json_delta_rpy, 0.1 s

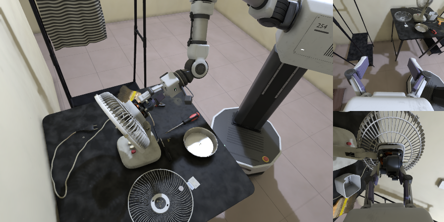R 619 -610 997, 70 -60 -38, 30 -23 92, 46. L 544 275 1061, 51 -69 -51, -81 -58 -2, 96. Camera 1068 -445 1533, -63 -12 -77, -30 95 10

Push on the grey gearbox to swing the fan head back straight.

{"right": {"position": {"x": -0.5, "y": 0.4, "z": 0.0}, "rotation": {"roll": -0.3, "pitch": -0.3, "yaw": -0.1}, "grip": 0.07}}
